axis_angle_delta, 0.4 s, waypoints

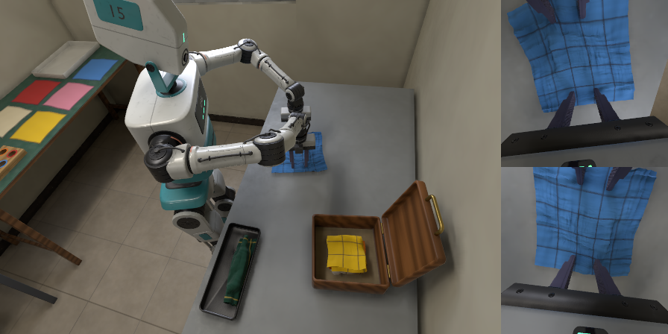R 471 15 22, 0 0 -100, 100 -8 0, 46. L 482 185 21, 0 0 -100, -99 11 0, 46. Base. Camera 380 -800 1052, -9 63 -77, 99 -3 -15

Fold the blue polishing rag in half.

right position: 0.0 0.0 -1.0
left position: 0.0 -0.1 -1.0; rotation: -0.83 -0.55 -0.08 0.1
base: 0.0 0.0 0.0
